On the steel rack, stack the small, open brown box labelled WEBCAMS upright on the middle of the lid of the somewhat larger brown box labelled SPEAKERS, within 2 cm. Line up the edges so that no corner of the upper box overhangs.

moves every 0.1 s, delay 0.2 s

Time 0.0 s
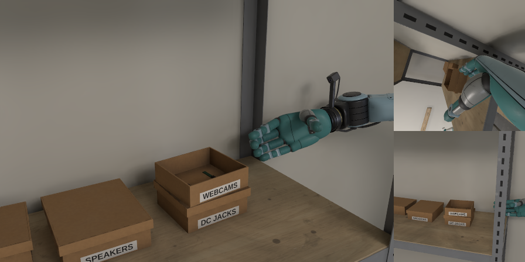C520 R545576446459490409412532536114t518487647i525624648m505625649r485625645l467623622e699568451

hold
R501498496502499501500t500503501i500496501m500496500r500496500l500497501
R501496490504499502500t500507501i500493501m500493500r500493500l500495503
R502493483508498504500t500510501i500491500m500490500r500490500l500493504
R503491478511498506500t500511500i500491500m500490500r500490500
R504488476515498508500t500510500i500490500m500489500r500490500l501494503
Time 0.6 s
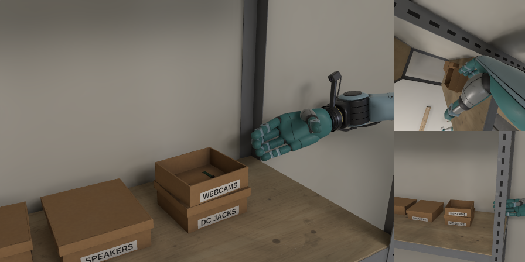C520 R545575444460492409411529536108t518493648i525618650m505619649r485619645l467619624e699568451

R505486476517498509500t500510500i500490500m500489500r500490500l500494502
R505485478519499510500t500510500i500490500m500489500r500489500l500493503
R505484481520500510500t500511500i500490500m500490500r500489500l500491502
R504484485520501511500t500510500i500489500m500490500r500489500l500490501
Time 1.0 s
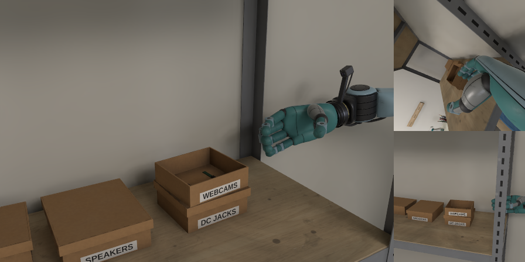C520 R547571436463506407408514538081t518506648i525605649m505605649r485606645l467610628e702569453

R503485488519501511500t500509500i500489500m500489500r500490500l500490500
R503485492519502511500t500509500i500489500m500489500r500490500l500491500
R503484494519502511500t500509500i500494500m500490500r500490500l500490500
R502483497519503511500t500509500i500494500m500495500r500495500l500495500
